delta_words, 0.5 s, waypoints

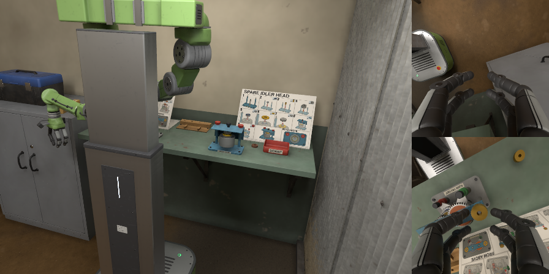R -378 487 1579, 0 100 0, -77 0 64, 37, tips 18 -27 147, 18 26 147, -18 26 147, -18 -26 147. L -763 638 1409, 0 100 0, -80 0 60, 24, tips 19 20 146, 18 -20 147, -18 -20 147, -18 19 147. Base. Camera 626, 2 37 93, 100 -4 0

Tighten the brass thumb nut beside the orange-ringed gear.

R left 18 up 1 away 2 ccw 64 open 1t501500500i500500500m500500500r500500500 L right 0 tipaway 0 close 1t499500500i500500500m500500500r500500500
